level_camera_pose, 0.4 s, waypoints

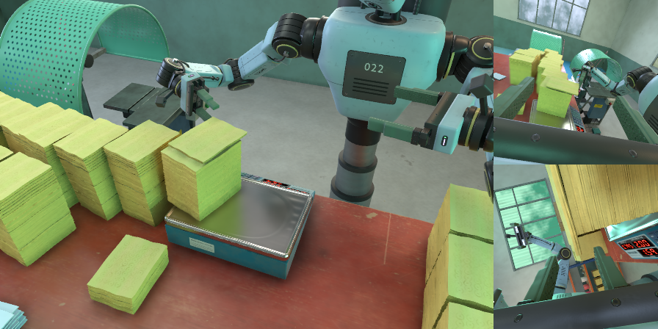R -92 578 973, 64 22 -74, -14 98 17, 50. L 247 362 629, -81 7 58, 58 -6 81, 110. Camera 860, 0 61 79, 100 0 0
R477644493564522426486598517050 L562590407419507558558494581110

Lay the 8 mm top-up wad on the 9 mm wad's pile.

R478645489563522425486598517050
